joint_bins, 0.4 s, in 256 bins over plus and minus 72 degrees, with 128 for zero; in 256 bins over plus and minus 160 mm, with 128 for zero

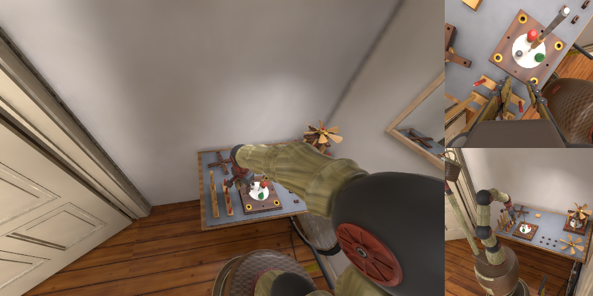R joints -19 -14 36 111 -12 46 71, 428 94 145, 7 -14 -99, -69 -72 5, 37. Torso joints 173. Base. Camera 55 195 825, 69 1 -72, 2 -100 0

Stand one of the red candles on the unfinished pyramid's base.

120 123 126 136 139 127 72 72 128 128 128 128
